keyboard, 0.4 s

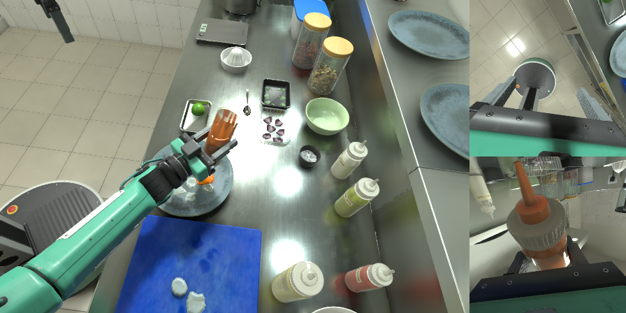R 7 511 385, 74 -7 66, -66 2 75, 57. L -392 368 586, 0 100 0, 62 0 -78, 110. Camera 672, 6 84 53, 100 -7 0

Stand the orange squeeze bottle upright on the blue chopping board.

R> s4 i3 j4 x4
